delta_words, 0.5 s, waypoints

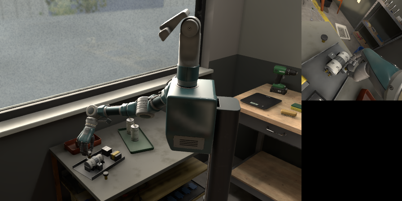R -329 902 1373, 1 100 1, -40 1 -92, 24, tips 15 27 125, 23 66 126, 6 67 125, -10 40 66, -22 39 59. Base. Camera 1800, 0 39 92, 100 -1 0

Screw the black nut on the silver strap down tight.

R right 2 near 1 cw 40 close 19t502517495i500490497m500493498r500500497l501501498 B500500500
